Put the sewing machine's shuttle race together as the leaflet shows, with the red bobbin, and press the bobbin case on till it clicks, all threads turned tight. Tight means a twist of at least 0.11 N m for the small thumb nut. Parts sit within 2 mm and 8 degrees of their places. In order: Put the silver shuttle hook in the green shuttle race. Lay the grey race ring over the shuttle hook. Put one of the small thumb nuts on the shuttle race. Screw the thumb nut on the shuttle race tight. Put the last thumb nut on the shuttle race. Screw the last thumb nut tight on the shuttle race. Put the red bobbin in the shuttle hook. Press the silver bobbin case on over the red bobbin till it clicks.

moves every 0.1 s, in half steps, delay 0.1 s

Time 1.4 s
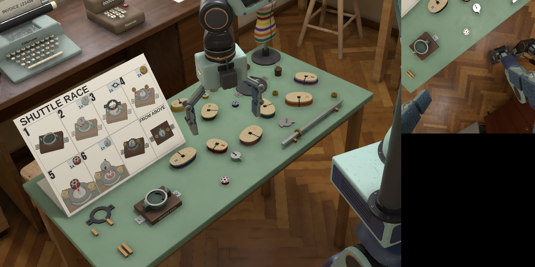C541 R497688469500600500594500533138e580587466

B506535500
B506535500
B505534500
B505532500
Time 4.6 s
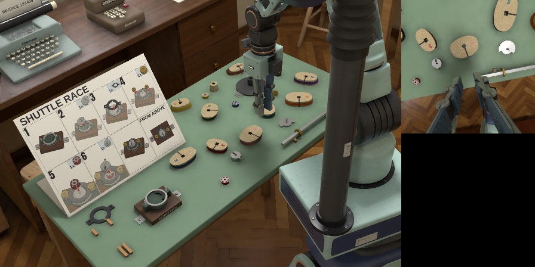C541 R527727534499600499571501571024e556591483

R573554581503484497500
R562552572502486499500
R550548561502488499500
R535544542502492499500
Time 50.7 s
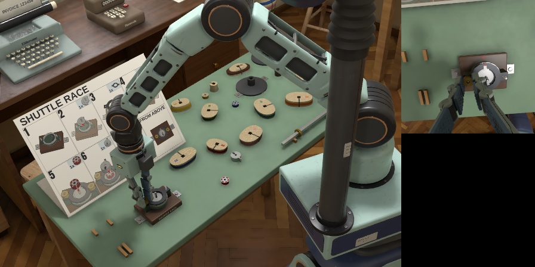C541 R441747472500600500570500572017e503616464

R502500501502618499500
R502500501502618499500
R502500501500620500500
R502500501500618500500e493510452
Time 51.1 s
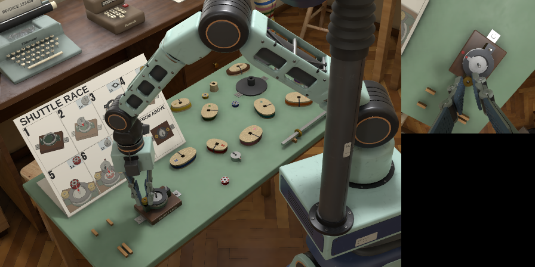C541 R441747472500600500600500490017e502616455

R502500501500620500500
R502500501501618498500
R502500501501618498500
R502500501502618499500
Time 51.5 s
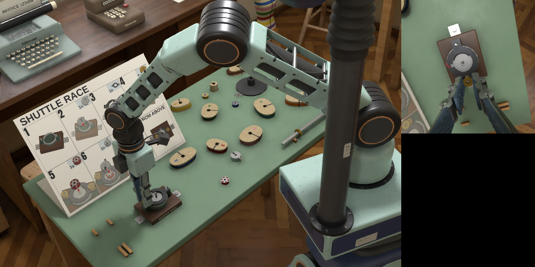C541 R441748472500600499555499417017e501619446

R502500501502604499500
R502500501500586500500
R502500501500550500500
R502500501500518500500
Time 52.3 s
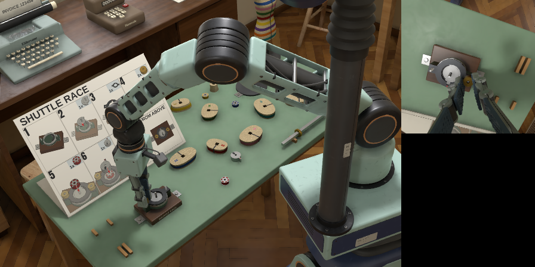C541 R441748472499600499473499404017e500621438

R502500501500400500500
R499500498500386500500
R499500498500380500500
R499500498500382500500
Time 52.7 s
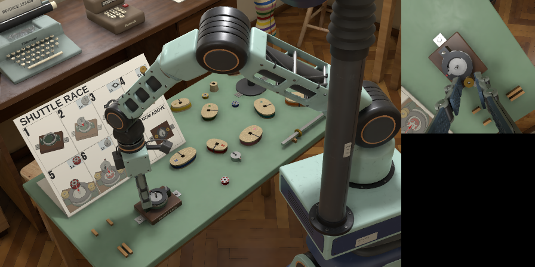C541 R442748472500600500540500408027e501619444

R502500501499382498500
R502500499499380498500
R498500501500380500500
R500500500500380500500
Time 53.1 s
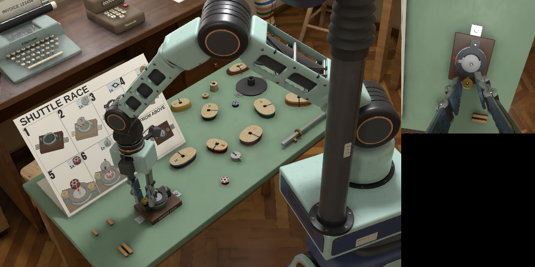C541 R442748472501600500596499473027e502617453

R500500500499382498500
R500500500499382498500
R501500502500380500500
R501500502500382500500
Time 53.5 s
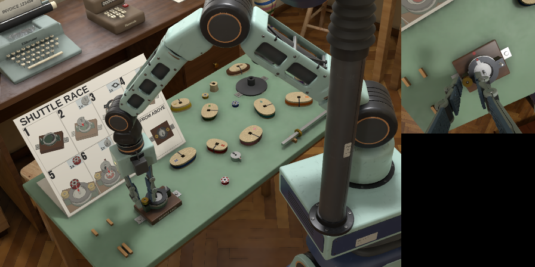C541 R442747472501600501581499558027e503616461

R500500500499382498500
R498500499499382498500
R498500501498382501500
R500500500498382501500
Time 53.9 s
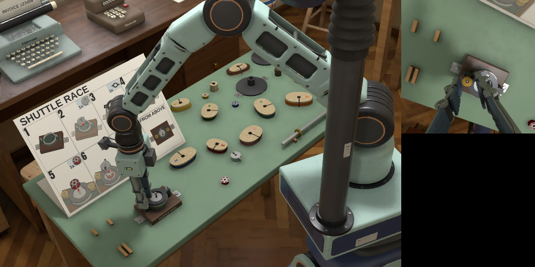C541 R442747472500600501516499599027e504616470

R500500500499380498500
R499500498499380498500
R500500500500382500500
R500502500500382500500
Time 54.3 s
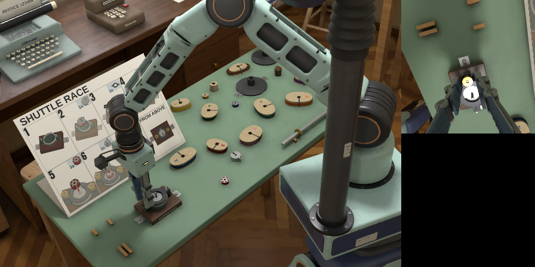C541 R441747472500600500434500575027e506618480

R500500500500382500500
R500500500500386500500
R502500499500396500500
R499500498500420500485
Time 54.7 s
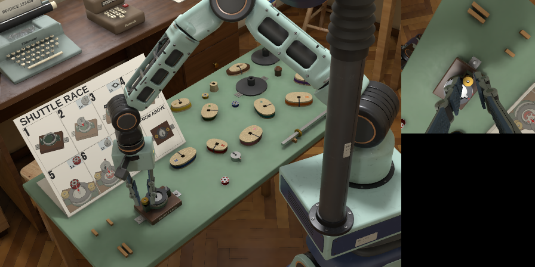C541 R441747472499600500400499496027e508622489

R500500500499486498500
R500500500500552500500
R500502500500592500500
R500502500500612500500
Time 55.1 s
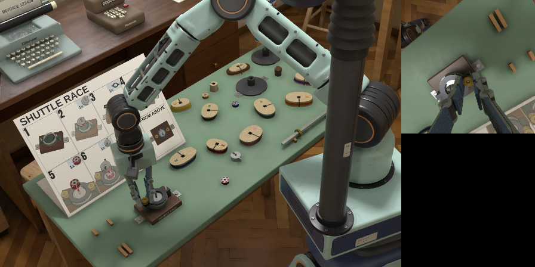C541 R441747472500600500404500471018e508622490

R500502500500618500500
R500502500500620500500
R501502502502620499500
R501502502502618499500
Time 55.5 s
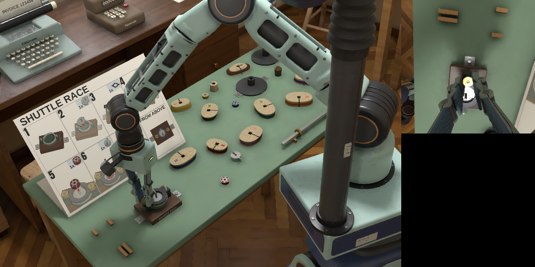C541 R441747472500600500410500544018e506619482

R501502502502620499500
R501502502502618501500
R501502502502620501500e492490448
R501502502500620500500
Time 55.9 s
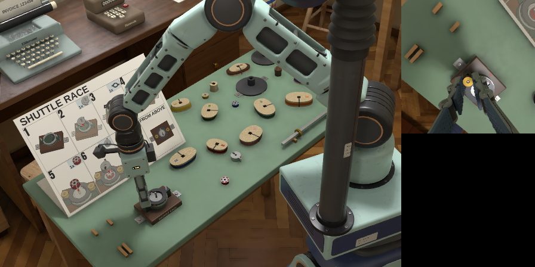C541 R441747472500600500488500599018e505617473

R502502501500618500500
R502502501502618499500
R502502501502618499500
R502502501502620499500
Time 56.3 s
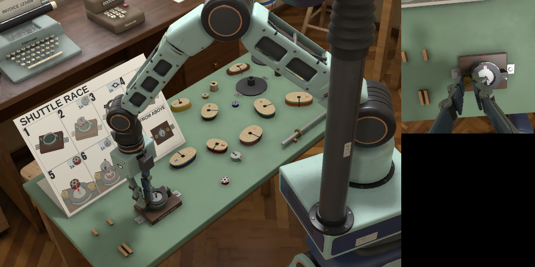C541 R441747472500600500570500572018e503616463

R502502501500618500500
R502502501500620500500
R502502501500620500500
R502502501501620498500
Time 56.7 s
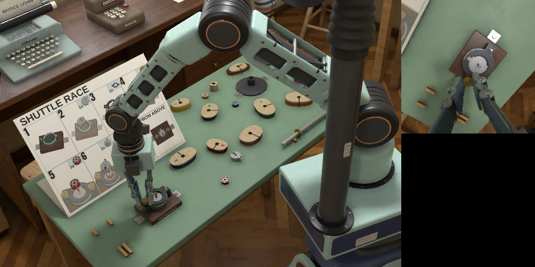C541 R441748472500600499600500491018e502616455

R502502501501618498500
R502502499500618500500
R502502499500618500500
R500502500500616500500
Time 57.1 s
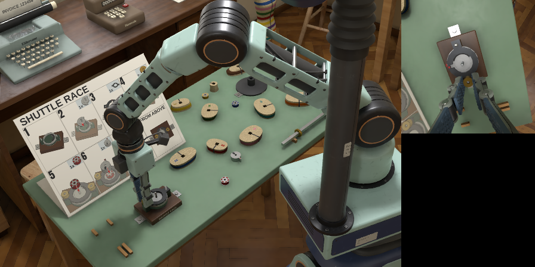C541 R442748472500600499555499416017e501618447

R500502500502604499500
R500500500502586499500
R501500502500548500500
R501500502500516500500
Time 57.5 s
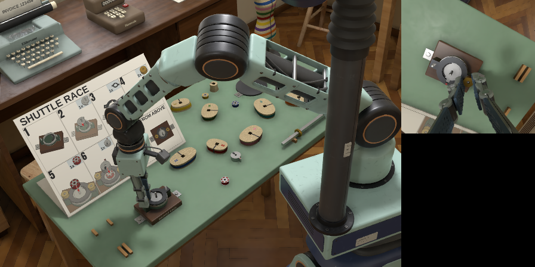C541 R442748472500600499481499402017e500621439

hold
hold
R501500502500478500510
R501500502500452500500
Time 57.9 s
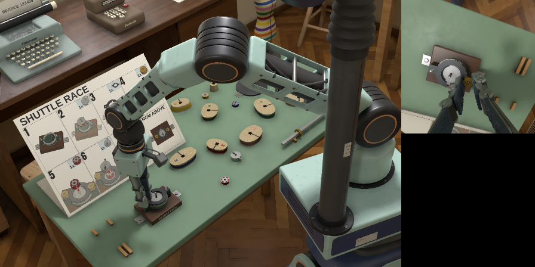C541 R442748472500600499474499404017e500621438

R500500500502420499500
R499500498502396499500
R499500498500386500500
R500500500499386498500
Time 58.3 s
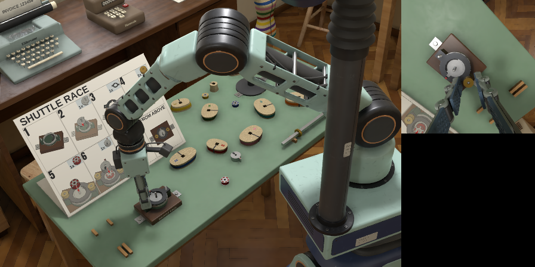C541 R442748472500600500528500404027e500619443

R500500500499384498500
R500500500500382500500
R500500500500386500500
R500500500499386498500e505496532
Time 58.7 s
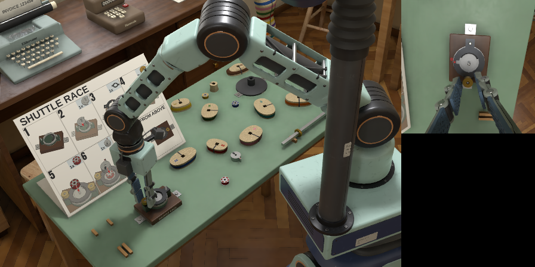C541 R442748472501600500592500460027e501617452

R500500500499384498500
R500500500500382500500
R501498502500384500500
R501500502499384498500
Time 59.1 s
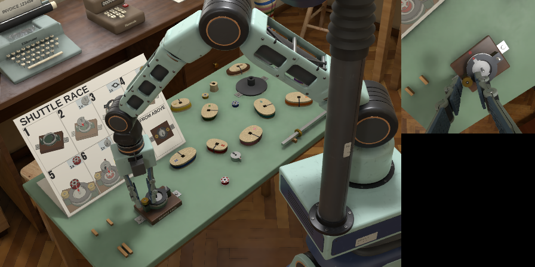C541 R442748472501600501590499543027e503616459

R500500500499384498500
R500500500499384498500
R500500500500384500500
R498502501498384501500
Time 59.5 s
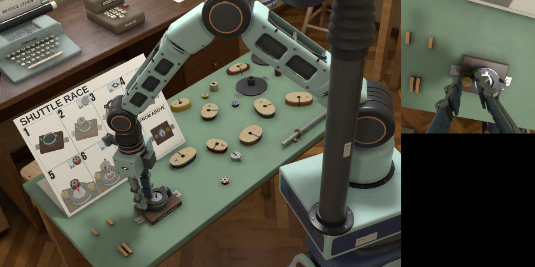C541 R442747472500600501524499597027e504616468

R500500500498384499500
R500500500499384498500
R499500498500384500500
R499500498500390500500
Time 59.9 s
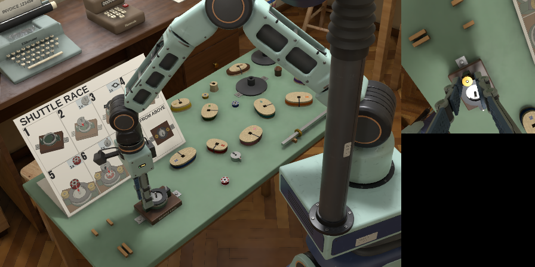C541 R441747472500600501441500581027e506618478

R500500500500412500500
R498500501500444500485
R500500500500496500500
R500500500500548500500
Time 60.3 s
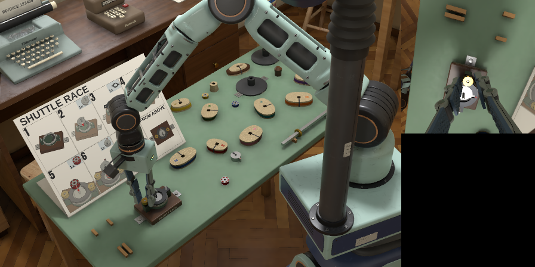C541 R441747472499600500405499532027e507620484

R500500500500586500500
R500500500500608500500
R500500500500618500500
R501500502501618502500
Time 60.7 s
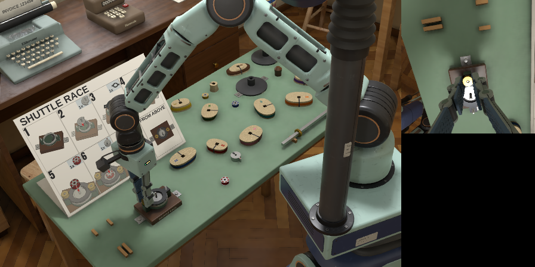C541 R441747472500600500434500575017e506618479

R501500502501618502500
R501500502502620499500
R501500502502620499500
R501500502502618499500
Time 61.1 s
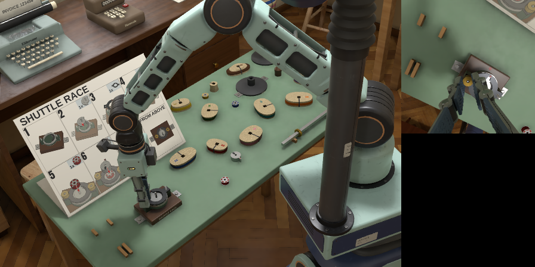C541 R442748472500600500516500599017e504616470

R501500504500620500500
R501500504500618500500
R501500504502598499500
R501500504502574499500
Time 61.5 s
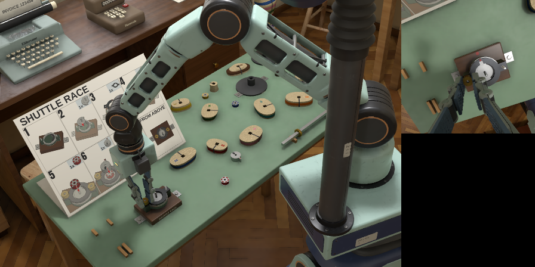C541 R441748471501600499587500550017e503616462

R501500504502542499500
hold
hold
R503500503502522499500
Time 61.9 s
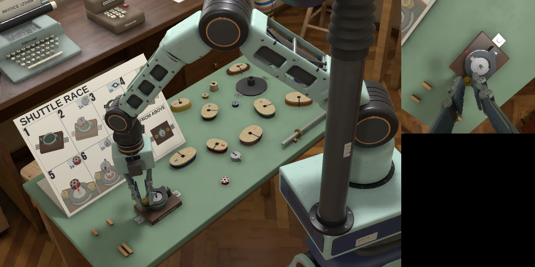C541 R441748471501600500599499517017e502616458

R503500503502548499500
R503500503502580499500
R503500503500600500500
R502502501500590500500
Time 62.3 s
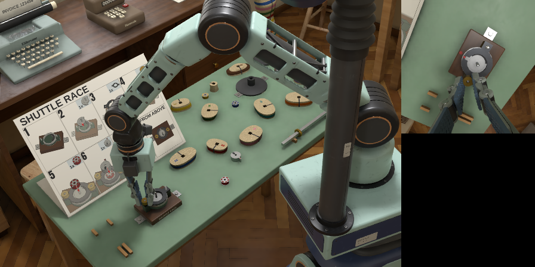C541 R441748472500600500599500483017e502617454

R502502499500566500500e495508468
R499502498502534499500
R500500500501512498500
hold
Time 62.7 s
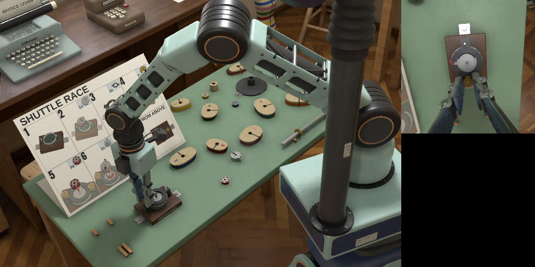C541 R442748472500600500578500438018e501618448

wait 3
R502502499
hold
hold
R502502499500500500510
R502502499500500500509
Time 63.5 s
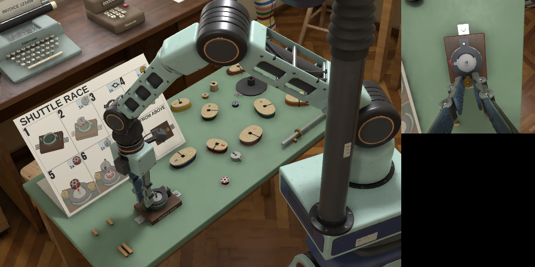C541 R442748472501600500578499437018e501618448

hold
hold
R498500501
hold
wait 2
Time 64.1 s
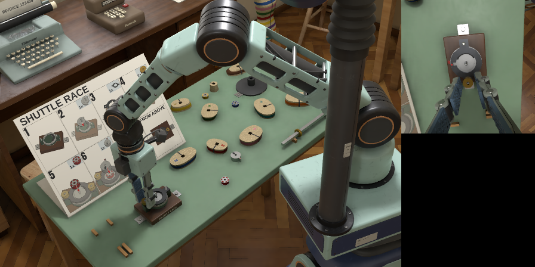C541 R442748472501600500578499437027e501618448

R500490500
R500478500
R508468506
R518464514498498501506
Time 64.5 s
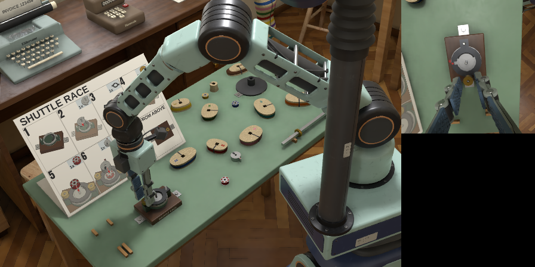C541 R442745472501600500578499437027e502617448

R540464530499496502500
R562468549
R582476564500496500500
R593482573
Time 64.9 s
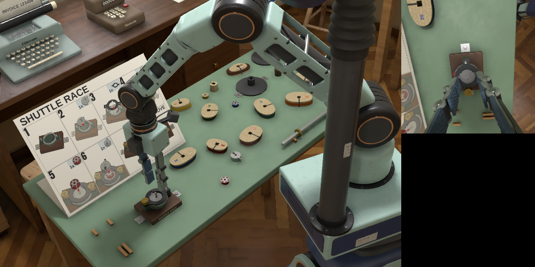C541 R452738480499600500579500439033e509609452

R601486578499494498500
R601488578501494498500
R601490578501494498500
R598492576
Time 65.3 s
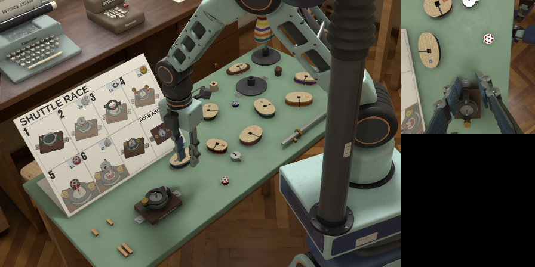C541 R473735497500600500582500442033e520601460

R599492578500496500500
R600492576500494500500
R603494577501494498500
R601494578501494498500
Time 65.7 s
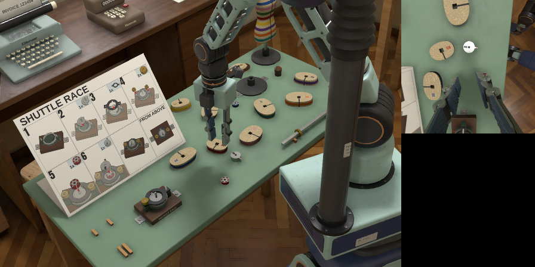C541 R495733514499600499584501445033e530596469

R599496578
R598496576499496498500
R600496576499494498500
R601496579502494499500
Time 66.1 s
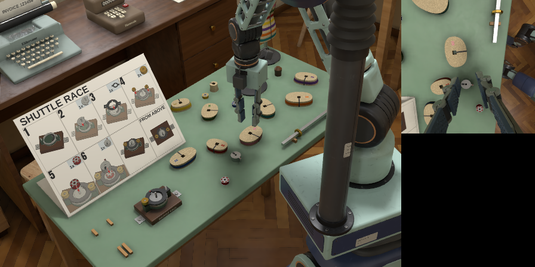C541 R516732531500600499586500449033e538595478

R601498579502494499500
R600498576501494498500
R601500578501494498500
R601502578
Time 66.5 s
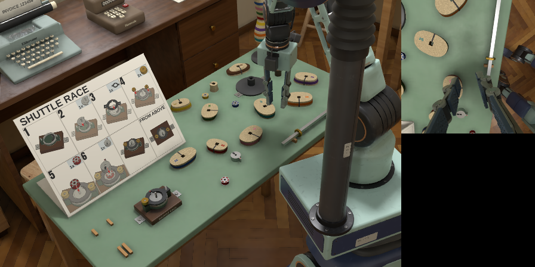C541 R535732546499600500588500452033e545596488

R601502578500494500500
R598504576502494499500
R598510576502494499500
R598518576501494498500e529538565
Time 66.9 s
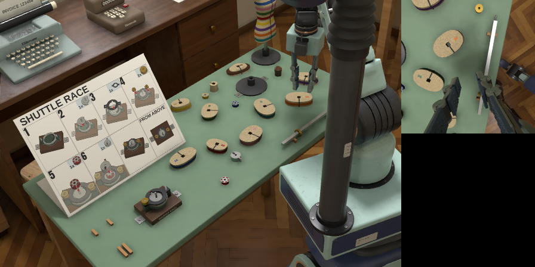C541 R559732565499600500590501456033e552601501

R596528575501492498500e531546566
R588536569502492499500e537550564
R576546557502492499500
R558552544502494499500
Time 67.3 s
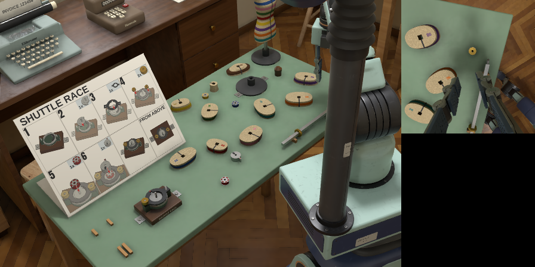C541 R579739581499600499592500461033e559611515

R537552529502496499500
R522548519502496499500
R509536510
R503522503
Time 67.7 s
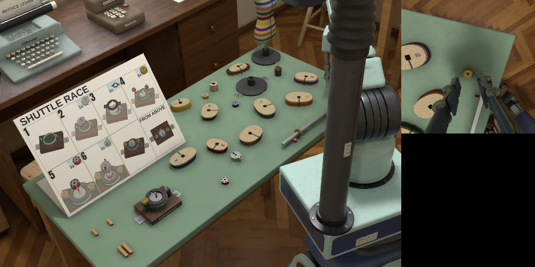C541 R587750587499600499594500465033e565621525

R500510500
hold
R500500500
hold
R500502500
R498510501
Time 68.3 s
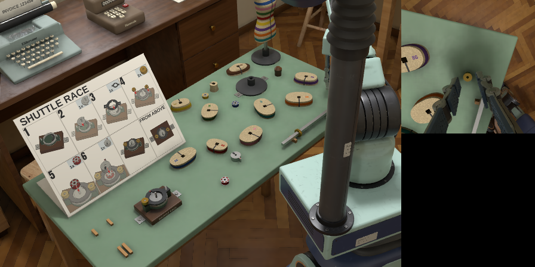C541 R587752587500600500593500465033e566622526

R498520499
R498528501
R498530501
R500524500
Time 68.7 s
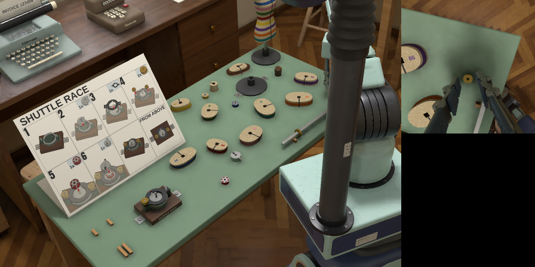C541 R587755587500600500593500464033e566624528

R500514500
R500506500
hold
hold
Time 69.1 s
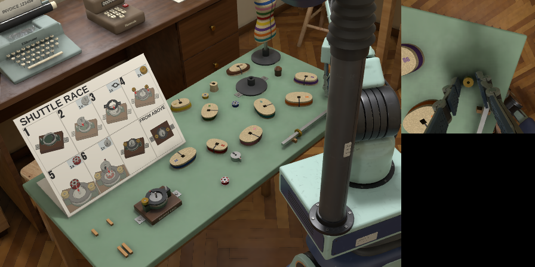C541 R586759587500600500593500464033e566627529

R500500500500500500479
hold
hold
hold
